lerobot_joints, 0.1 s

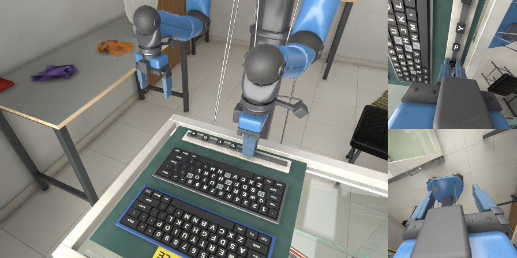R joints -6 3 112 0 -114 6, 438 -176 1017, 1 0 -100, 0 -100 0, 94. L joints -1 18 94 0 -112 -80, 534 211 1028, 0 0 -100, -99 -16 0, 15. Torso joints 837. Base. Camera 978 360 1485, -62 -44 -66, -56 83 -2
{"right_j1.pos": -6.5, "right_j2.pos": 2.6, "right_j3.pos": 112.2, "right_j4.pos": -0.1, "right_j5.pos": -114.2, "right_j6.pos": 6.4, "right_grip.pos": 100, "left_j1.pos": -0.6, "left_j2.pos": 17.7, "left_j3.pos": 94.3, "left_j4.pos": 0.0, "left_j5.pos": -112.0, "left_j6.pos": -80.5, "left_grip.pos": 16, "t1.pos": 837.2, "forward.pos": 0.0, "left.pos": 0.0, "turn_left.pos": 0.0}

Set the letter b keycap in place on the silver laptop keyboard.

{"right_j1.pos": -6.5, "right_j2.pos": 2.6, "right_j3.pos": 112.2, "right_j4.pos": -0.1, "right_j5.pos": -114.2, "right_j6.pos": 6.4, "right_grip.pos": 100, "left_j1.pos": -0.6, "left_j2.pos": 18.4, "left_j3.pos": 94.9, "left_j4.pos": 0.0, "left_j5.pos": -113.2, "left_j6.pos": -80.4, "left_grip.pos": 14, "t1.pos": 837.2, "forward.pos": -0.1, "left.pos": 0.0, "turn_left.pos": 0.0}
